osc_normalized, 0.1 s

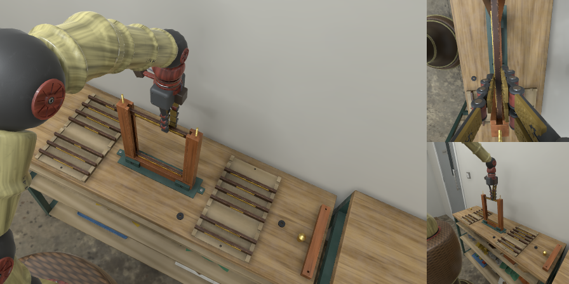R 581 3 303, 0 0 -100, 100 1 0, 10. Base. Camera 72 -278 1103, 54 15 -83, 42 -90 12

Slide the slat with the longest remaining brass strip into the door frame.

[-0.002, 0.002, -0.145, 0.000, 0.000, 0.000, 1.00, 0.000, 0.000, 0.000]
